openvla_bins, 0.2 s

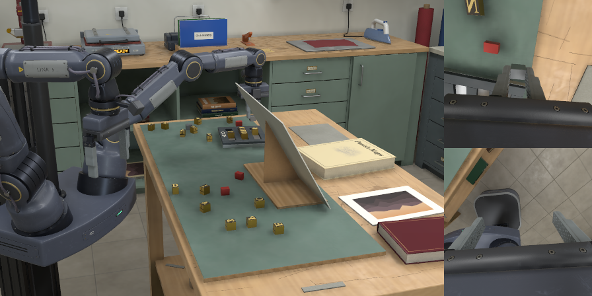R -256 33 1293, -1 93 36, -42 32 -85, 110. L 119 -128 2193, 0 93 36, 97 -9 24, 23. Base. Camera 1587, 0 -93 -36

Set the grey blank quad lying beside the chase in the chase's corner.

128 128 128 128 128 128 255 128 120 112 129 135 127 0 128 128 128
